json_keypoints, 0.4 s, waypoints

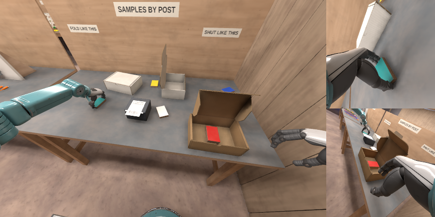R 388 -361 925, 0 25 -97, 71 68 18, 52, tips 15 13 124, 21 80 125, 4 80 125. L 658 510 797, 6 33 -94, -98 18 0, 79, tips 15 -1 125, 21 -95 126, 4 -96 125. Base. Head 8 45. Camera 187 11 1273, 70 10 -71, 14 -99 0
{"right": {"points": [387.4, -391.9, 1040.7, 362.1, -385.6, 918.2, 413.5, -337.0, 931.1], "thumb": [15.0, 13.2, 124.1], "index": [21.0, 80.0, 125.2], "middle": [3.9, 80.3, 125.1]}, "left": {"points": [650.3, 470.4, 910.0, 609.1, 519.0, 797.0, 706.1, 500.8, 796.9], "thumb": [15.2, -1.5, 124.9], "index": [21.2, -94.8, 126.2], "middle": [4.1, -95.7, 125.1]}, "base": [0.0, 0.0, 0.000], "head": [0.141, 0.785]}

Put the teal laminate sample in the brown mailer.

{"right": {"points": [387.6, -391.9, 1040.5, 362.2, -385.7, 917.9, 413.8, -336.9, 930.9], "thumb": [14.9, 13.4, 124.1], "index": [21.0, 80.3, 125.2], "middle": [3.9, 80.0, 125.1]}, "left": {"points": [640.2, 463.6, 954.4, 607.6, 511.7, 841.4, 689.5, 494.1, 841.3], "thumb": [17.1, -38.3, 120.8], "index": [20.9, -72.3, 126.4], "middle": [4.1, -82.2, 124.4]}}
